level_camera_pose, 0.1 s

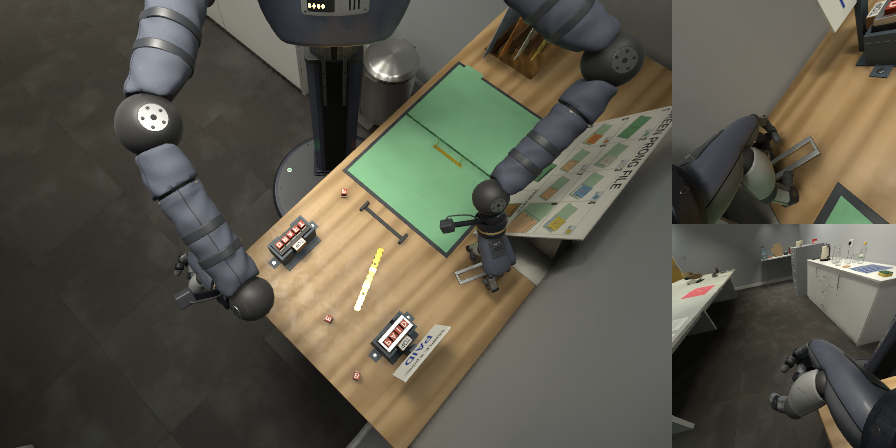R -313 805 180, -66 72 -21, -31 0 95, 22, tips 15 21 124, 15 72 126, 6 44 74, -10 40 66, -21 39 60. L 334 960 246, 0 100 0, -35 0 94, 29, tips 15 -16 107, 16 -78 107, 6 -43 74, -10 -40 66, -21 -39 59. Base. Camera 981, -1 93 36, 100 1 0
R422701295434572479469500595022t500500500i500500500m500500500r500500500l500500500 L583740311500600500465500594029t500500500i500500500m500500500r500500500l500500500 B500500500

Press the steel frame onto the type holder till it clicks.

Rt500501500m500501500r500500499l500500499 L583742311500600500465500594026t501497500i501504500l501500500
